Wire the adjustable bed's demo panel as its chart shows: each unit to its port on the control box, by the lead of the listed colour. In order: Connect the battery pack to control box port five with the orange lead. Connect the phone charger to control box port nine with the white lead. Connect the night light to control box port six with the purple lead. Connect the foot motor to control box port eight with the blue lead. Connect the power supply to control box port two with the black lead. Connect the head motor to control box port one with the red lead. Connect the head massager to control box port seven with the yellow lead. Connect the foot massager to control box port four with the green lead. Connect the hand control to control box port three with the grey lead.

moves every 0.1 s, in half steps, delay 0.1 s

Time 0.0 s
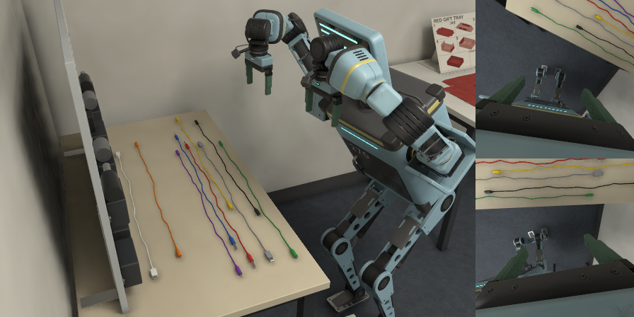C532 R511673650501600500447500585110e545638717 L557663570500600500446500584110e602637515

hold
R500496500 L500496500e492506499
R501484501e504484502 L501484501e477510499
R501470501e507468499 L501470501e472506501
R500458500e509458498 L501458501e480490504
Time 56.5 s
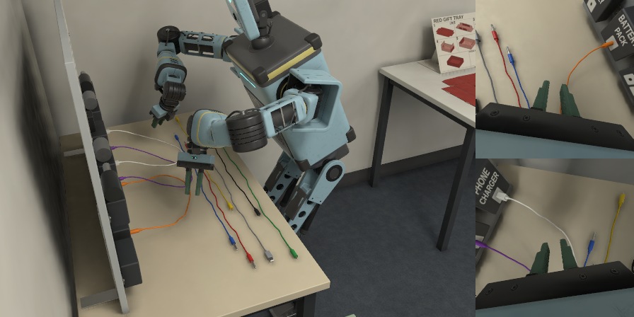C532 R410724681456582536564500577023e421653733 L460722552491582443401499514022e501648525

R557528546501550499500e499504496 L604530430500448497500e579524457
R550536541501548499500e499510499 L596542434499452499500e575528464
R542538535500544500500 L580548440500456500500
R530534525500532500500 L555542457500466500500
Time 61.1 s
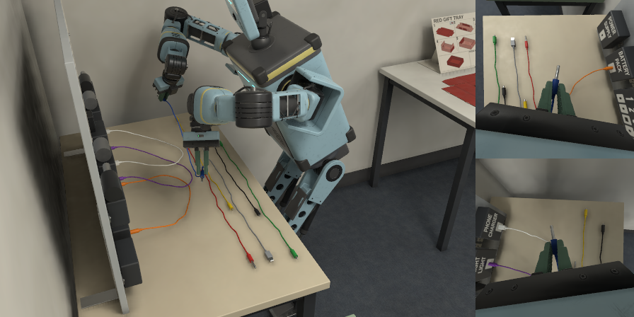C532 R414699690461582542573500568011e428635742 L464701557500582442400500501012e504631528

R449478478500452503500 L407490591501548501500e435490565
R446482478500450500500 L402498592501550501500
R445486480500450500500 L398502590501552501500
R445488480500450503500 L401506587501552501500
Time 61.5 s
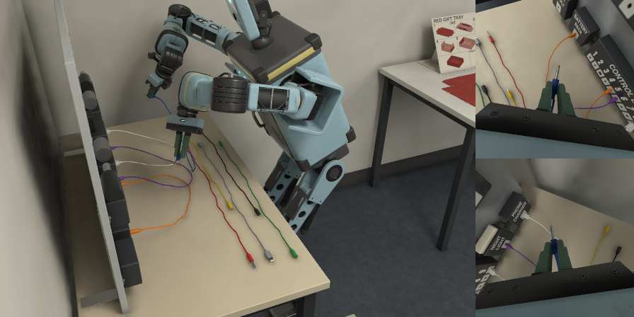C532 R402694685449582525544500590011e431634747 L443699578480582446407501536012e488629543

R445488477500448503500 L400508586501552501500
R446486478500446500500 L398514587501554501500
R447482480500448500500 L400524586501554501500
R449478481500450500500e515504526 L406538581500552503500
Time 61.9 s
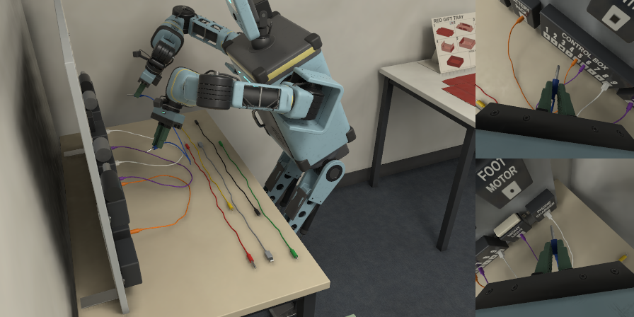C532 R390691681443582504506500600011e434637754 L421700597461582459428501569012e478633555

R450476483501452501500 L412558567500548503500
R453480486500458503500 L420576555501542501500
R457494485499472501500 L437592534501528501500
R457506485500484500500 L451594514501516501500
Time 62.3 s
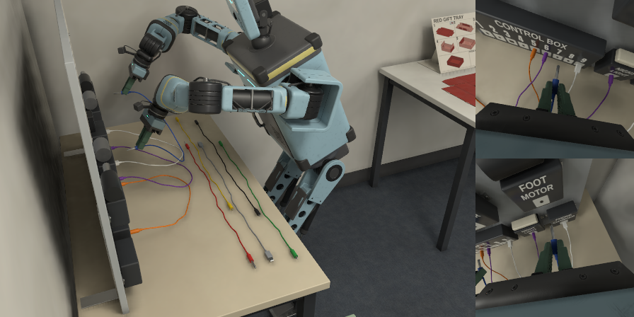C532 R379687677445582483471500596011e436638758 L402712613449582475457500590012e470643566

R461514483 L459578499
R468514485500498500500 L467554489
R476510491 L478532487499500501500
R485504495 L486518491
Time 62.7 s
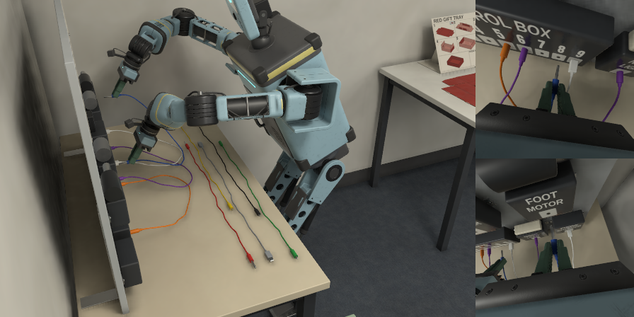C532 R371689674447582479464500593011e433640755 L393729614447582479463500593012e467655571

R493502498
L499502499
hold
hold
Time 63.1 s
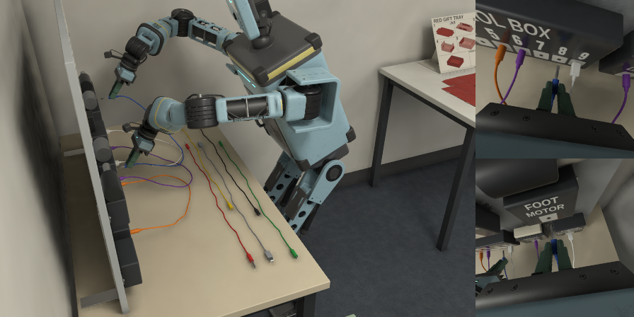C532 R369690673447582479464500593011e432640753 L391731613446582479463500593012e467657572

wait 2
R496500498 L496500498
R490500495 L493502498
R489500494 L492502497
R490500495501500501500 L493500495500498500500
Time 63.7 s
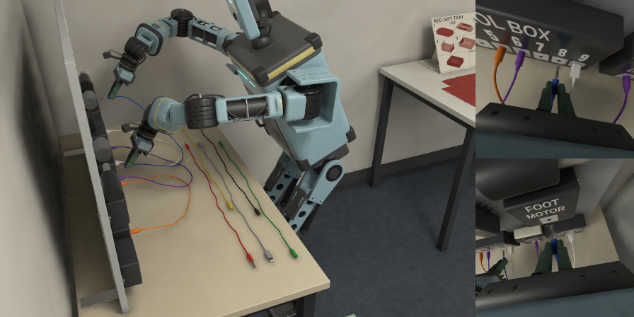C532 R367690672447582479464500593011e432640753 L390731613447582479463500593012e467657572

R490500495 L493500495
R490500495 L493500498
R489500496e498492491 L492500497
R489500496 L490500495
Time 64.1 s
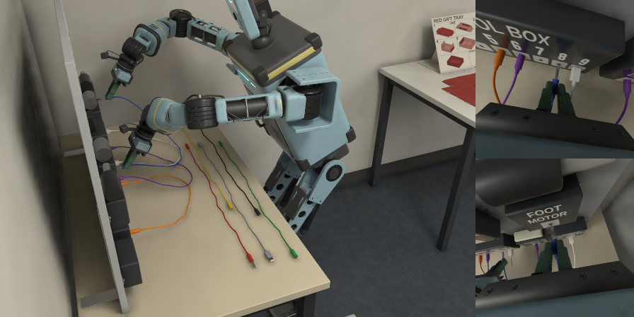C532 R365690671446582480464499593011e431640751 L388731612447582478462500593012e467657572

R490498495 L490500495
R490498495 L489500496
R489500496 L488500495
R489500496 L490500495
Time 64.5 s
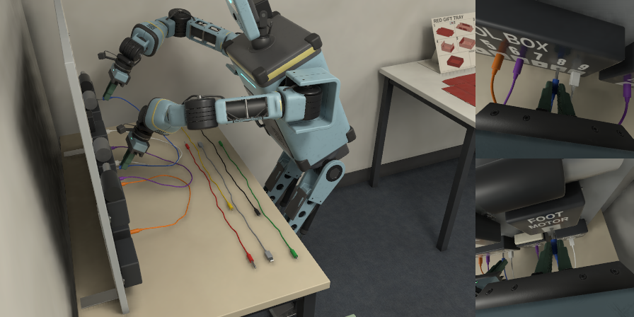C532 R363690670446582480464499593011e430639749 L386731611447582478462500593012e466658573

R489500496 L490500495
R488500495 L486500493
R485500495 L483500493
R485500495 L483500493
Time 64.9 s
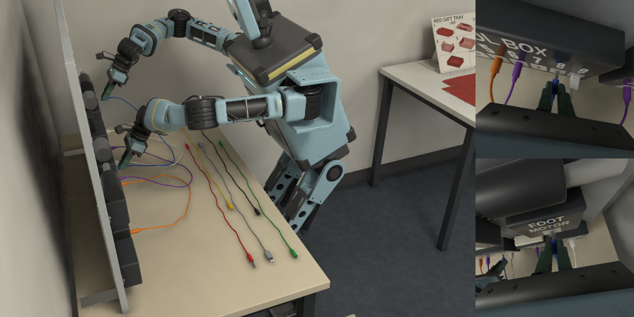C532 R361690670447582480464499593011e429639747 L384731611447582478462500593012e466659574

R486500496 L486500493
R483500493 L482500492
R481500493 L479500492
R476500491 L477500489
